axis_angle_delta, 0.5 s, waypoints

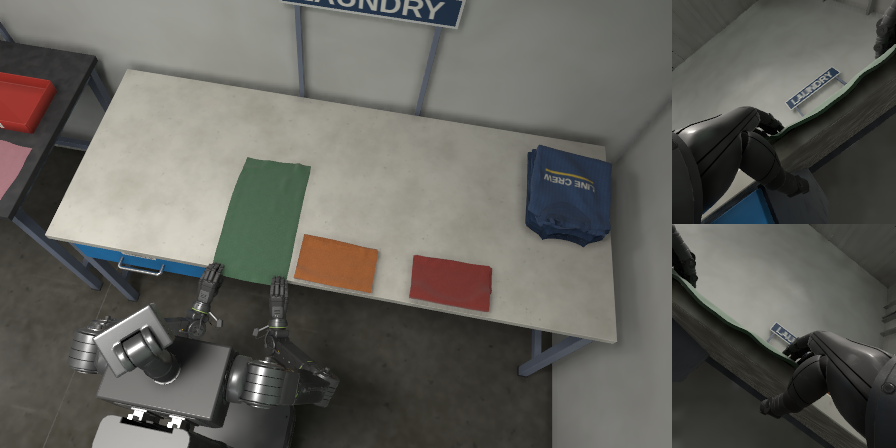R 463 -111 773, 93 17 -34, 33 6 94, 64, tips 13 3 105, 18 79 105, 3 80 105, -11 79 102, -23 77 91. L 469 89 774, 93 -16 -34, -33 6 -94, 67, tips 13 0 104, 17 -79 105, 4 -80 105, -11 -80 103, -23 -79 90. Base. Camera -109 -393 2467, 45 6 -89, 18 -98 2

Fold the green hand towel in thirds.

right position: 1.0 0.2 0.4; rotation: 0.19 -0.98 -0.01 6.0; gripper: 6.2; thumb: 0.0 0.0 0.0; index: 0.0 -0.3 0.0; middle: 0.0 -0.2 0.0; ring: 0.0 -0.3 0.0; little: 0.1 -0.2 0.0
left position: 0.2 -0.3 0.4; rotation: -0.17 -0.98 0.01 5.9; gripper: 6.1; thumb: 0.0 -0.3 0.0; index: 0.0 0.3 0.1; middle: 0.0 0.2 0.1; ring: 0.0 0.3 0.0; little: 0.0 0.3 0.1
base: 0.0 0.0 0.0
